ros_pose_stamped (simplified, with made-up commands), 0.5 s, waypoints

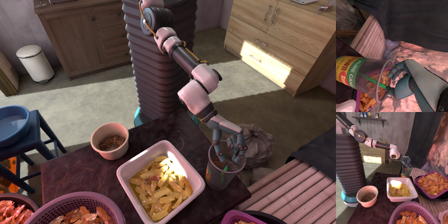R 659 -485 187, 53 -57 -64, 73 68 0, 22, tips 15 28 124, 24 65 126, 6 66 126, -10 40 66, -22 39 59. Camera 696 -821 701, -43 52 -73, 78 63 -1
pose: {position: {x: 0.6593, y: -0.4852, z: 0.1869}, orientation: {x: 0.362, y: 0.829, z: -0.170, w: 0.392}}
gripper: {position: 0.0225}
thumb: {thumb_x: 0.0149, thumb_y: 0.0280, thumb_z: 0.1243}
index: {index_x: 0.0237, index_y: 0.0653, index_z: 0.1257}
middle: {middle_x: 0.0064, middle_y: 0.0656, middle_z: 0.1255}
ring: {ring_x: -0.0102, ring_y: 0.0404, ring_z: 0.0659}
little: {little_x: -0.0218, little_y: 0.0393, little_z: 0.0594}

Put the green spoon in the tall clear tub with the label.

pose: {position: {x: 0.6262, y: -0.4631, z: 0.2468}, orientation: {x: 0.363, y: 0.828, z: -0.170, w: 0.392}}
gripper: {position: 0.0229}
thumb: {thumb_x: 0.0148, thumb_y: 0.0277, thumb_z: 0.1243}
index: {index_x: 0.0231, index_y: 0.0653, index_z: 0.1249}
middle: {middle_x: 0.0064, middle_y: 0.0662, middle_z: 0.1255}
ring: {ring_x: -0.0102, ring_y: 0.0406, ring_z: 0.0652}
little: {little_x: -0.0215, little_y: 0.0393, little_z: 0.0595}
